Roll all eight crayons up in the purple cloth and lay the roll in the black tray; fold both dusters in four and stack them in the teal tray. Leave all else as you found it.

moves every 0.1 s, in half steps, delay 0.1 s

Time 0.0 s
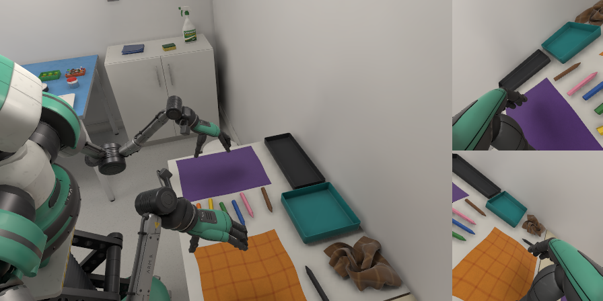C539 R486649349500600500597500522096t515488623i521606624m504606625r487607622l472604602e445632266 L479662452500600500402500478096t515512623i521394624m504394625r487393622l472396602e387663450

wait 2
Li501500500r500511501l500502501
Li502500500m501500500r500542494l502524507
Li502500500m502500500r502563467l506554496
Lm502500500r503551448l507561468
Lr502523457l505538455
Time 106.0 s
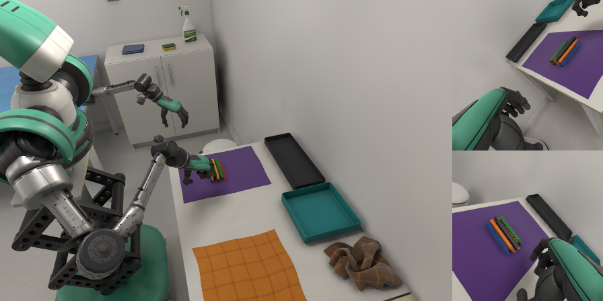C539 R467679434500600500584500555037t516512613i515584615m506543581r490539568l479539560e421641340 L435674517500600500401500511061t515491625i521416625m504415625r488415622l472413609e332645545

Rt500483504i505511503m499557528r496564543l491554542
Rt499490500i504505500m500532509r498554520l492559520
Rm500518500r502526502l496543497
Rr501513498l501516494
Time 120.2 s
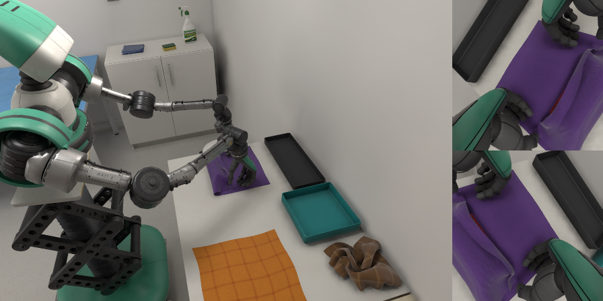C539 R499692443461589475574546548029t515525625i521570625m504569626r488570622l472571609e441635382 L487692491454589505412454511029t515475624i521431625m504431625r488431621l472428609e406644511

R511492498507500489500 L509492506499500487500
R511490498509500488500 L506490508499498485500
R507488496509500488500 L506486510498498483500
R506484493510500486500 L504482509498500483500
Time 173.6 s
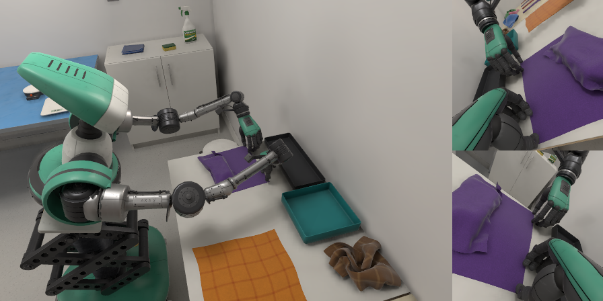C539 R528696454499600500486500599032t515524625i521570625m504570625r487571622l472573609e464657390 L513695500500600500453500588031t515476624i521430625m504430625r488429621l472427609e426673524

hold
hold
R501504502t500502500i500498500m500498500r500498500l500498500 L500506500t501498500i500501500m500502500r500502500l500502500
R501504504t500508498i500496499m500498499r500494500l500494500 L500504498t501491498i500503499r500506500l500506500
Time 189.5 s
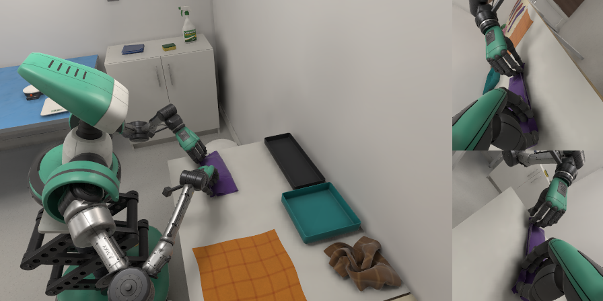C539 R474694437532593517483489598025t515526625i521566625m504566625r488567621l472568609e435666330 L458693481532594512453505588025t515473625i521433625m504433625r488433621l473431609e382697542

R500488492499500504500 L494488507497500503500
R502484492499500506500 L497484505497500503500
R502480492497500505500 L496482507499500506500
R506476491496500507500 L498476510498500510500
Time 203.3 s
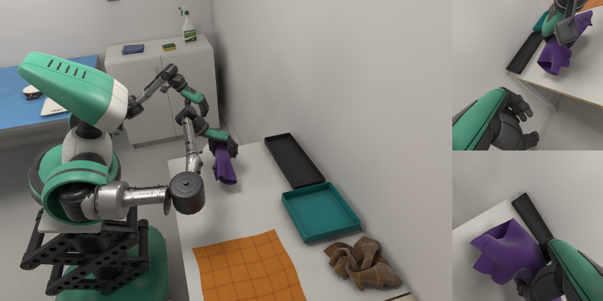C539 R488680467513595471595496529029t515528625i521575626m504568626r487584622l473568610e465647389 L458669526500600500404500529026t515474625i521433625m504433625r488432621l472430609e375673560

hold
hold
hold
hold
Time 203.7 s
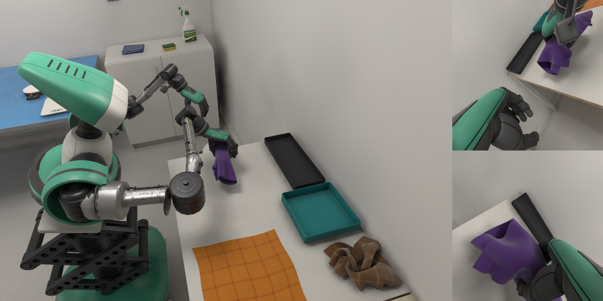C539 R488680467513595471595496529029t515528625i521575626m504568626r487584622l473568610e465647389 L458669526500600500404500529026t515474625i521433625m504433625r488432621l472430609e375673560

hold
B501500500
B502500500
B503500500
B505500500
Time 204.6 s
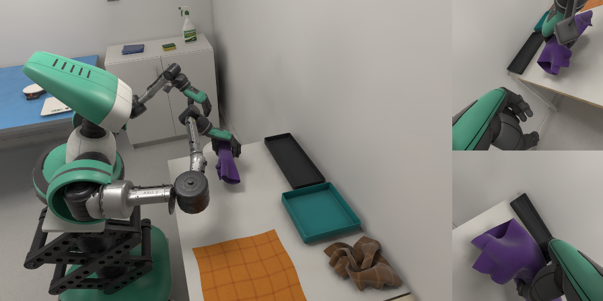C539 R491680467513595471595496529029t515528625i521575626m504568626r487584622l473568610e467647389 L461669527500600500404500529026t515474625i521433625m504433625r488432621l472430609e378673561

B510500500
B510500500
B510500500
B510500500
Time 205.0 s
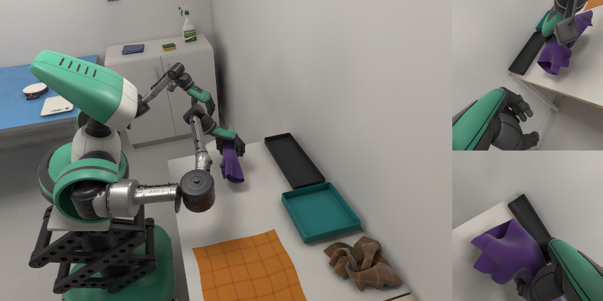C539 R495680468513595471595496529029t515528625i521575626m504568626r487584622l473568610e472647390 L465669528500600500404500529026t515474625i521433625m504433625r488432621l472430609e382673562

L498498500 B510500500
B510500500
B509500500
B508500500
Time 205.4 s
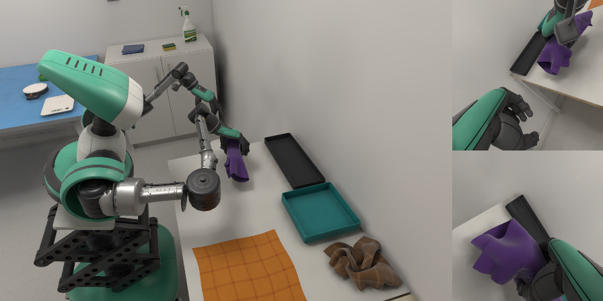C539 R499680469513595471595496529029t515528625i521575626m504568626r487584622l472568610e476647391 L470669529500600500404500529026t515474625i521433625m504433625r488432621l472430609e386673563

B507500500
B505500500
B504500500
hold
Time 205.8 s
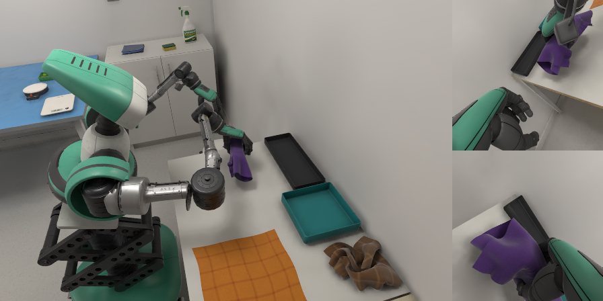C539 R502680470513595471595496529029t515528625i521575626m504568626r487584622l472568610e479647392 L473669529500600500404500529026t515474625i521433625m504433625r488432621l472430609e389673563

B501500500
B502500500
B505500500
B506500500
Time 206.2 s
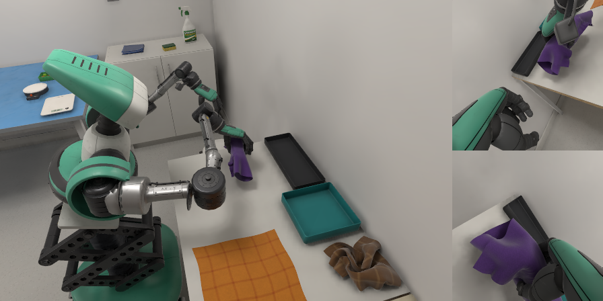C539 R503680470513595471595495529029t515528625i521575626m504568626r487584622l473568610e480647392 L473669529500600500404500529026t515474625i521433625m504433625r488432621l472430609e390673564

B506500500
B504500500
hold
hold
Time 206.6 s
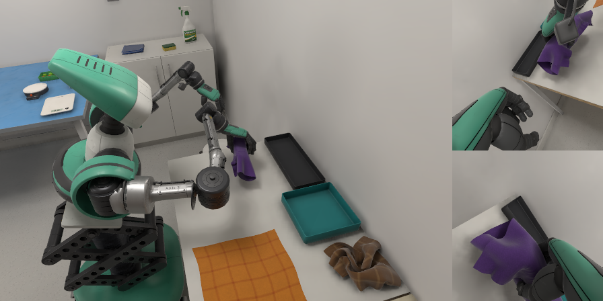C539 R505680471513595471595496529029t515528625i521575626m504568626r487584622l473568610e482647393 L476669530500600500404500529026t515474625i521433625m504433625r488432621l472430609e392673564

hold
hold
hold
hold
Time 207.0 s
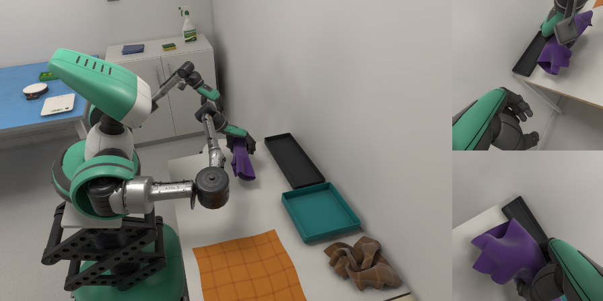C539 R505680471513595471595496529029t515528625i521575626m504568626r487584622l473568610e482647393 L476669530500600500404500529026t515474625i521433625m504433625r488432621l472430609e392673564

hold
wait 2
R502498500
R520496503500498498500
R538492503503494497500
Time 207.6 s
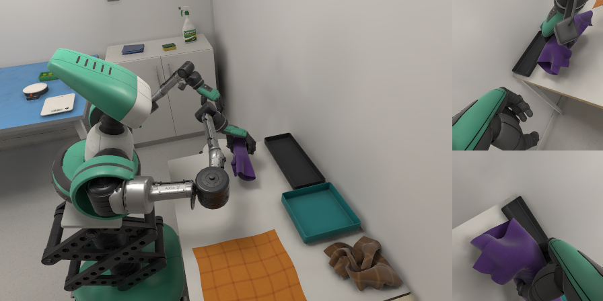C539 R505680471513595471595496529029t515528625i521575626m504568626r487584622l473568610e482647393 L476669530500600500404500529026t515474625i521433625m504433625r488432621l472430609e392673564

R547492503503494495500
R549492503503494495500
R548492505503494495500
R546492505503492495500
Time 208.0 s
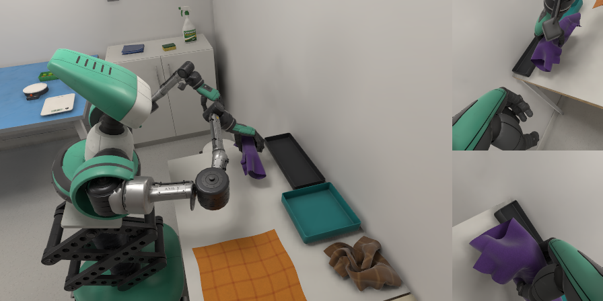C539 R515679472517595473594492533029t515528625i521575626m504568626r487584622l473568610e482647392 L476669530500600500404500529026t515474625i521433625m504433625r488432621l472430609e392673564

R546492505503492495500
R549492503504494493500e499494494
R546494505504494493500e501494496
R544494504503494495500e500496498
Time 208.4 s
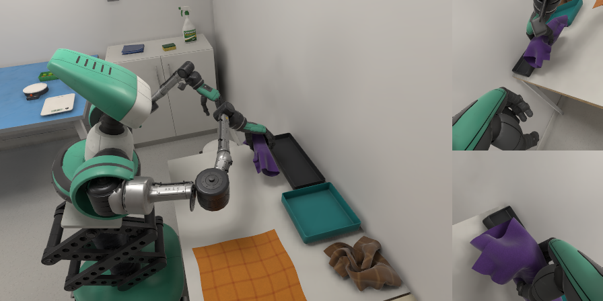C539 R526677473522595476592488538029t515528625i521575626m504568626r487584622l473568610e482647391 L476669530500600500404500529026t515474625i521433625m504433625r488432621l472430609e392673564

R544496504503494495500
R546494507503494495500
R544500506503496495500
R544500506503496495500
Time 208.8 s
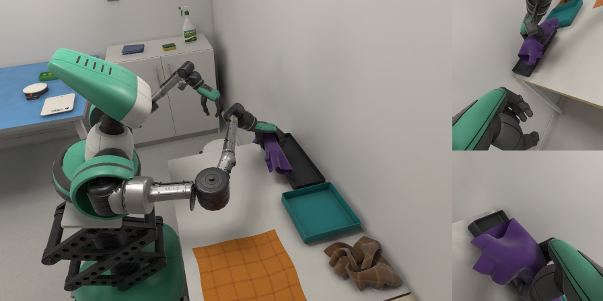C539 R536677474526594479590484542029t515528625i521575626m504568626r487584622l473568610e482646391 L476669530500600500404500529026t515474625i521433625m504433625r488432621l472430609e392673564

R542500506505496495500
R542500504505496495500
R544500504503496495500
R544500506503496495500
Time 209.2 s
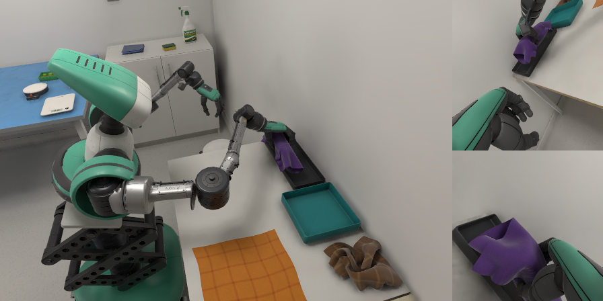C539 R546677475530594483588480544029t515528625i521575626m504568626r487584622l473568610e482648393 L476669530500600500404500529026t515474625i521433625m504433625r488432621l472430609e392673564

R537502507503494495500e500498508
R534504504503496495500e499498506
R526506502
R518510502
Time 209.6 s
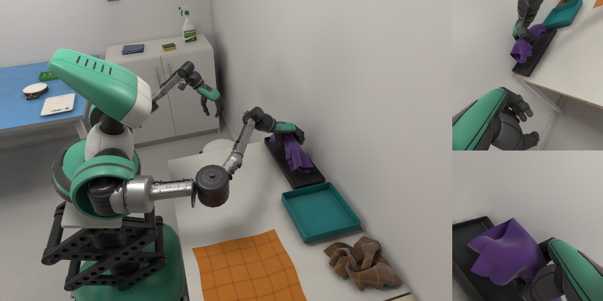C539 R555678477534593486586476546029t515528625i521575626m504568626r487584622l473568610e482648395 L476669530500600500404500529026t515474625i521433625m504433625r488432621l472430609e392673564

R512512503500498498500
R508514502
R506516499
R504514499
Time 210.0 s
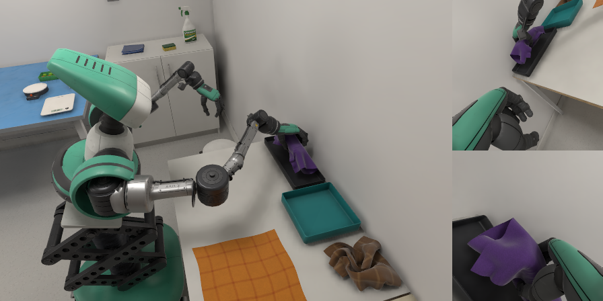C539 R558681477534593486585475547029t515528625i521575626m504568626r487584622l473568610e482649397 L476669530500600500404500529026t515474625i521433625m504433625r488432621l472430609e392673564

R502506500
hold
R500498500
hold
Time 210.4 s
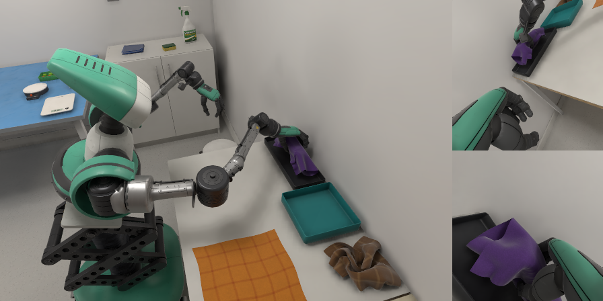C539 R559684477535593486585475547029t515528625i521575626m504568626r487584622l473568610e481650397 L476669530500600500404500529026t515474625i521433625m504433625r488432621l472430609e392673564

hold
hold
hold
hold
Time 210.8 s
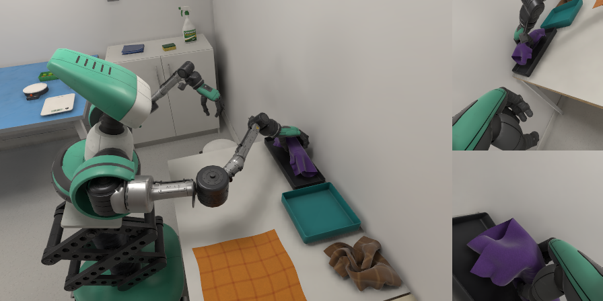C539 R559684477535593486585475547029t515528625i521575626m504568626r487584622l473568610e481650397 L476669530500600500404500529026t515474625i521433625m504433625r488432621l472430609e392673564

hold
Ri500499500
hold
Rt500494500i500497500m500505500r500488500l500506500
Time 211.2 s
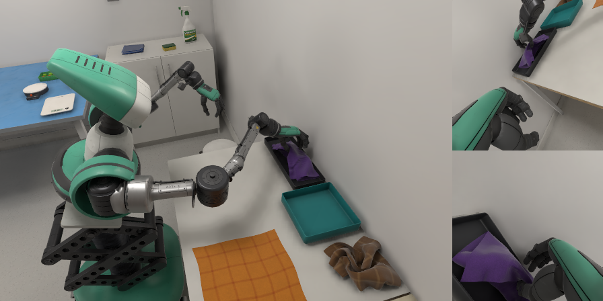C539 R559684477535593486585475547028t515528625i521575626m504567625r487584622l473568610e481650397 L476669530500600500404500529026t515474625i521433625m504433625r488432621l472430609e392673564

Rt500491500i501500500m500507500r500491500l500509500
Ri500501500
hold
hold
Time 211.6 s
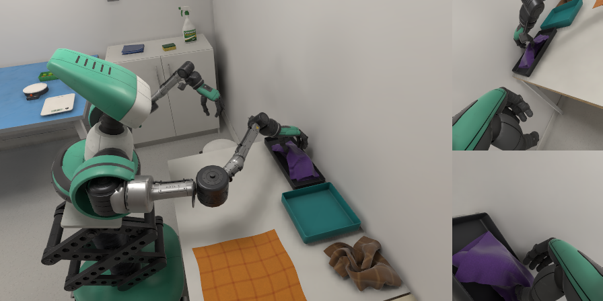C539 R559684477535593486585475547038t515521625i521574626m504573625r487575622l472576610e481650397 L476669530500600500404500529026t515474625i521433625m504433625r488432621l472430609e392673564

hold
hold
R496500499t500506500i500494500m500495500r500495500l500496500
R495500497t500509500i500492500m500492500r500492500l500491500
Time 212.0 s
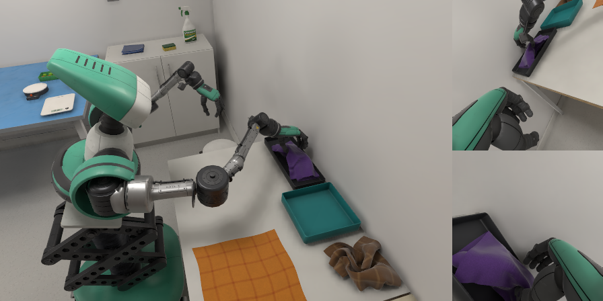C539 R559684477535593486585475547040t515519625i521574626m504574625r487575622l472577610e481650397 L476669530500600500404500529026t515474625i521433625m504433625r488432621l472430609e392673564

R493502496t500506500i500494500m500495500l500493500
R493502496t500507498i500497499r500493500l500493500
R495500497t500502500i500497500m500498500r500498500l500498500
R495500497t500503500i500495500m500495500r500495500l500494500
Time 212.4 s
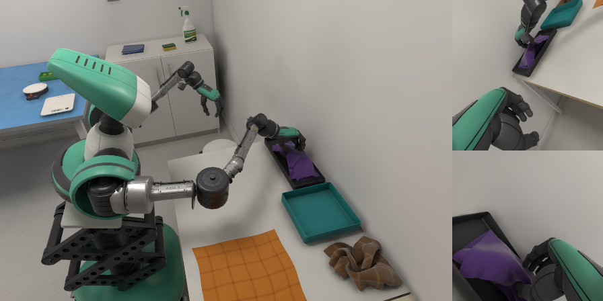C539 R558684477535593486585475547025t515527624i521567625m504568625r487567622l472568610e481651396 L476669530500600500404500529026t515474625i521433625m504433625r488432621l472430609e392673564

Rm500495500r500495500
Rt500504500i500495500m500495500
Rt499504500i500495500m500495500r500495500l500495500
Rt499504500i500495500m500495500r500495500l500494500
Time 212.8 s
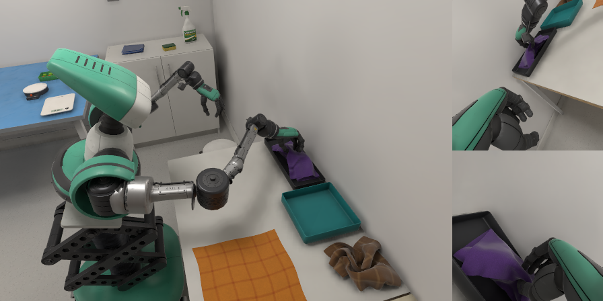C539 R557684476535593486585475547015t516531624i521561626m504562626r487560622l472562610e482651395 L476669530500600500404500529026t515474625i521433625m504433625r488432621l472430609e392673564

Rt500504500i500494500m500494500r500495500l500494500
Rt500505500i500494500m500494500r500494500l500494499
Rt500505500i500494500m500494500r500494500l500494499
Rt500505500i500493499m500494500r500494500l500494500
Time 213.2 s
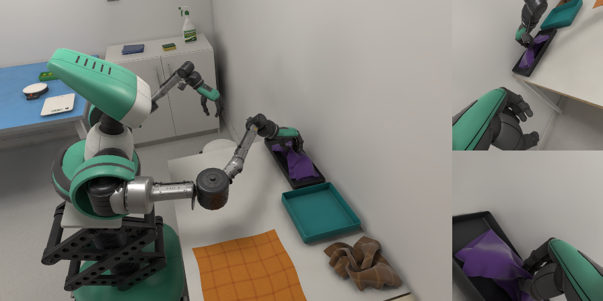C539 R557684476535593486585475547004t515536625i521554626m504555626r487554622l472555609e482651395 L476669530500600500404500529026t515474625i521433625m504433625r488432621l472430609e392673564

Rt500506500i500493499m500494500r500494500l500495500
Rt500507499m500494499
Ri500496499m500498499
R499500498t501514496i499492498m500496498
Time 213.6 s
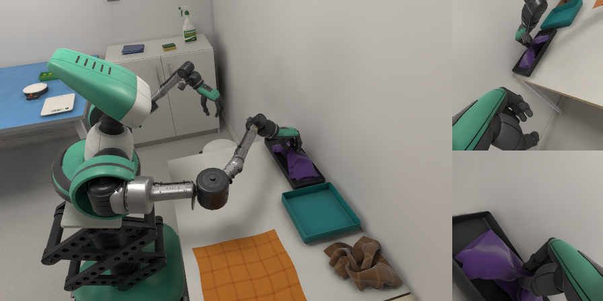C539 R557684476535593486585475547000t515536626i521551626m504549626r487547622l472549609e482651395 L476669530500600500404500529026t515474625i521433625m504433625r488432621l472430609e392673564

Rt502522492i499488496m501494497
Rt502527489i498485494m501493496
hold
hold
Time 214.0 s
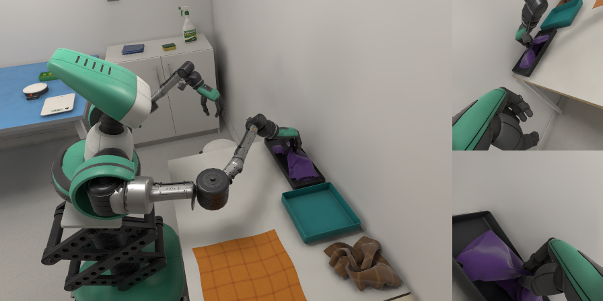C539 R557684476535593486585475547000t515538625i520551626m504548626r487547622l472549609e482651395 L476669530500600500404500529026t515474625i521433625m504433625r488432621l472430609e392673564

hold
hold
hold
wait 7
R496500499
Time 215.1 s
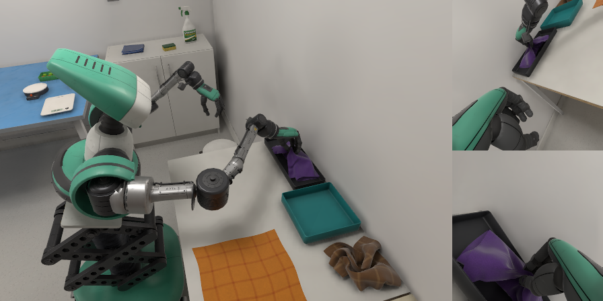C539 R557684476535593486585475547000t514538625i518552626m504548625r487547622l472549609e482651395 L476669530500600500404500529026t515474625i521433625m504433625r488432621l472430609e392673564

R495500497t503521491i502487495m501496497r500502500l500502500
R493500496t502509496i503497498m500504499r500508500l500508501
R493500496t501505498i502500499m500503500r500506500l499505500
R495500497t500498499i501510501m500509501r500508500l500507500
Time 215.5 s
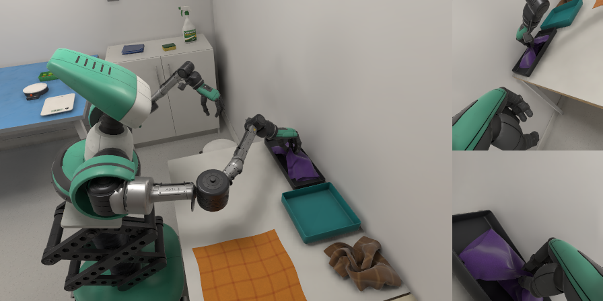C539 R556684476535593486585475547000t515537625i521551626m504550624r487551622l472553610e482651394 L476669530500600500404500529026t515474625i521433625m504433625r488432621l472430609e392673564

R495502497t500492499i500516499m500515501r500508499l501512500
R494502499t500487499i500516497m500515500r500513500l500511500
R494500499t500491500i500510499m500509500r500510500l500508500
Ri500503501l500505500
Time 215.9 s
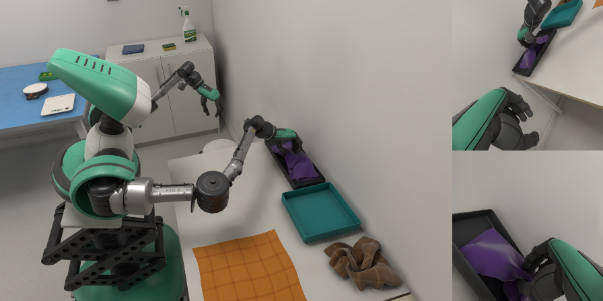C539 R555685475535593486585475547022t515529624i521566624m504566625r487563621l472565609e482651393 L476669530500600500404500529026t515474625i521433625m504433625r488432621l472430609e392673564

Rr500502500
Rt500501500
Ri500499500
R500498498500502502500
R497496495501508513500
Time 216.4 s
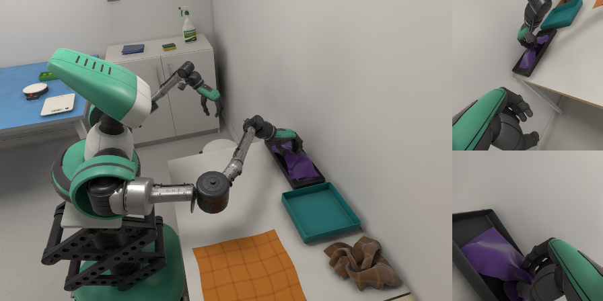C539 R555685475534593486585475546024t515527624i521567626m504567625r487567622l472569609e482651392 L476669530500600500404500529026t515474625i521433625m504433625r488432621l472430609e392673564

R495496495502514525500
R493494496503516531500
R493494496500516533500
R493494496499512529500
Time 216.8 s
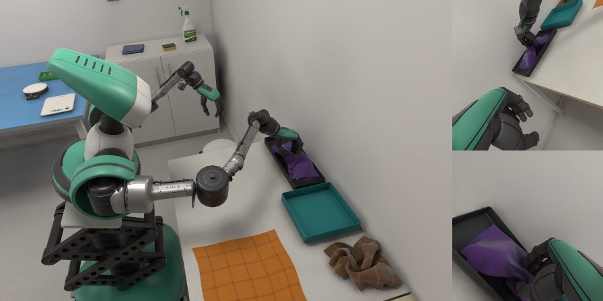C539 R553685474515598485592492537024t515527624i521566626m504567625r487567622l472569609e481650397 L476669530500600500404500529026t515474625i521433625m504433625r488432621l472430609e392673564

R492496498500510525500
R494500499501510521500
R496500499501508521500
R497498497501508523500
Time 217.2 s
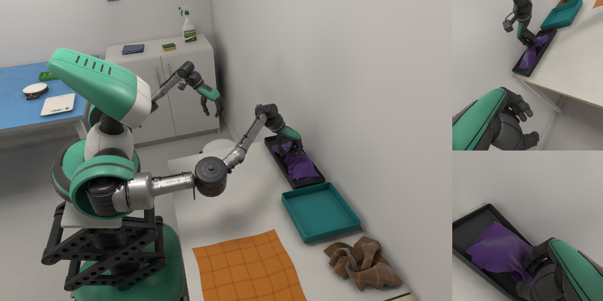C539 R551684473497599485595507530024t515527624i521566626m504567625r487567622l472569609e480647404 L476669530500600500404500529026t515474625i521433625m504433625r488432621l472430609e392673564

R496498499499508520500
R496498499499506512500
R498498500
hold
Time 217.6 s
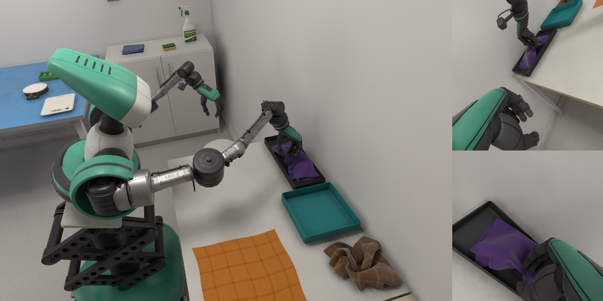C539 R550684473482597486594521525024t515527624i521566626m504567625r487567622l472569609e479645411 L476669530500600500404500529026t515474625i521433625m504433625r488432621l472430609e392673564

hold
hold
hold
R498486500
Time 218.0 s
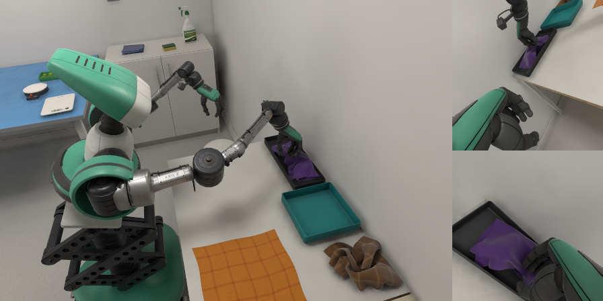C539 R550684473482597486594521525024t515527624i521566626m504567625r487567622l472569609e479645411 L476669530500600500404500529026t515474625i521433625m504433625r488432621l472430609e392673564

R497474497
R496470493
R497472487e504486482
R501474478505498495500e514492460
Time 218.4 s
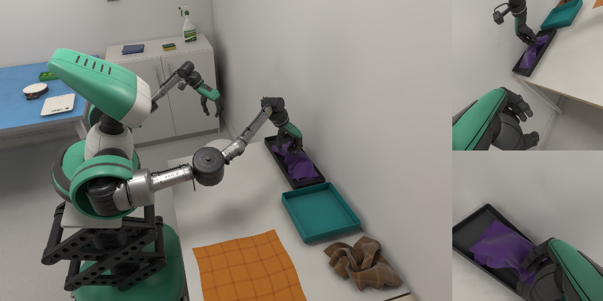C539 R549679472482597486595521525024t515527624i521566626m504567625r487567622l472569609e479643411 L476669530500600500404500529026t515474625i521433625m504433625r488432621l472430609e392673564

R503476468508498492500
R504478458509498490500
R505480454509496488500
R507480454511496490500
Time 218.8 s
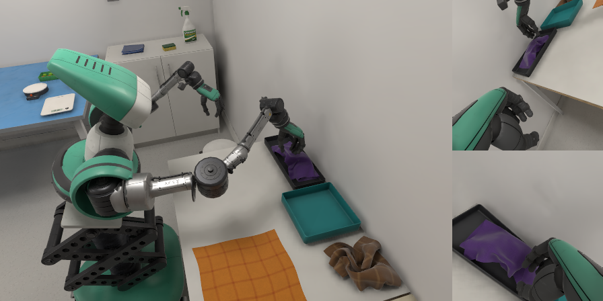C539 R550675466488599490595514527024t515527624i521566626m504567625r487567622l472569609e481643399 L476669530500600500404500529026t515474625i521433625m504433625r488432621l472430609e392673564

R507480454511498490500
R507478454511498490500
R504480456509496490500
R502488474
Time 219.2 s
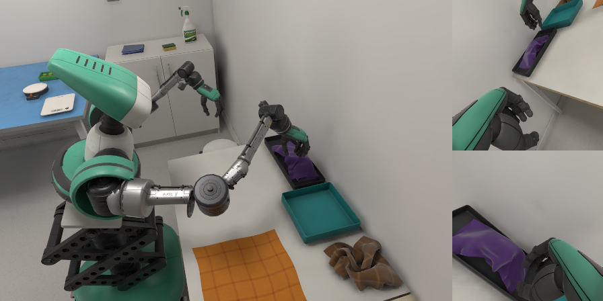C539 R552670455498600499595502530024t515527624i521566626m504567625r487567622l472569609e482646384 L476669530500600500404500529026t515474625i521433625m504433625r488432621l472430609e392673564

hold
R500500500
hold
Rt500497500i500503500m500503500r500503500l500503500 L505500497t500502500i500498500m500498500r500498500l500498500
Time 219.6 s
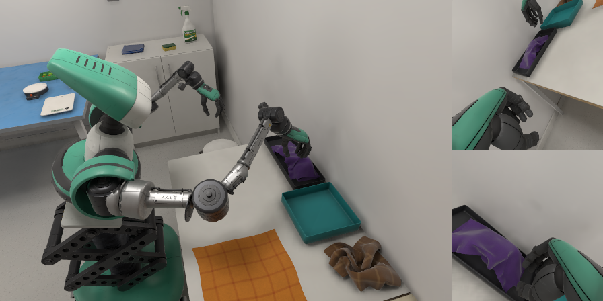C539 R552669453500600500595500531024t515527624i521566626m504567625r487567622l472569609e481646380 L476669530500600500404500529026t515474625i521433625m504433625r488432621l472430609e392673564

R503500497502500500500t500491500i500509500m500508500r500509500l500509500 L530500487498496500500t500508500i500493500m500492500r500492500l500492500
R507502497504500499500t500486500i500514500m500513500r500513500l501512500 L559502475496490499500t500513500i500487500m500487500r500487500l501489500
R511506496506500499500t500483500i500516500m500516500r500514500l500517500 L573504470496488499500t500516500i500484500m500484500r500486500l500484500
R509506498t500487500i500512500m500513500r500513500l501510500 L575504468497488497500t500513500i500487500m500487500r500488500l500487500
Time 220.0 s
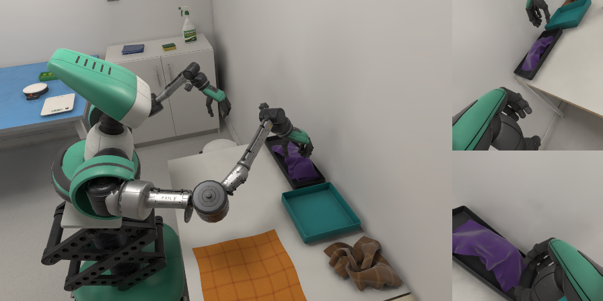C539 R553669453500600502595499531046t515517624i521578626m504577625r487577622l473580610e481647379 L484670526500600498403500525045t515483625i521423625m504423625r487422622l473421610e399673563

R507504497504498501500 L575502468497488497500
R507502497504498499500l500502499 L573502470495488497500r500496500
R509502496506500499500l499504499 L573504470495488497500
R507502497i500501500 L575504468497488497500
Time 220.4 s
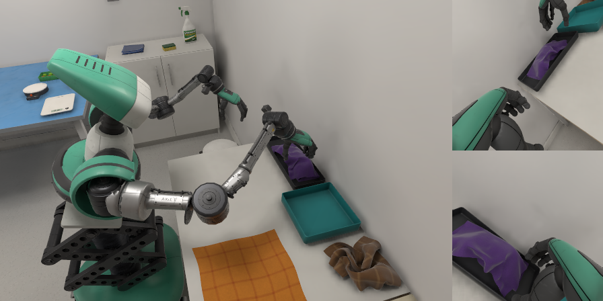C539 R555670452500600504595499532065t515507624i521587626m504587625r487587622l474585610e481648379 L499670521501600496401502517065t515493625i521413625m504413625r487413622l473412610e414674557

R507504497504498501500 L575504468497486497500
R509504498504498499500 L573504470497486497500
R509502498504500499500 L573504470495488497500
R507502497504500499500 L575504468495488497500
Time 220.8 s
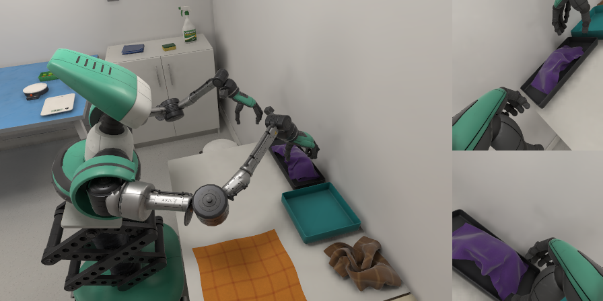C539 R557671452500600508594497533066t515506624i521587626m504587625r487588622l473590609e481649378 L517671513502600492400503506066t515494625i521413625m504413625r487412622l473412610e427673549

R507504497506498499500 L575504468497488497500
R507504496 L573504468497488497500
R507502496504500501500e499496496 L573504470497488497500
R509502498506500499500 L573504470497488497500
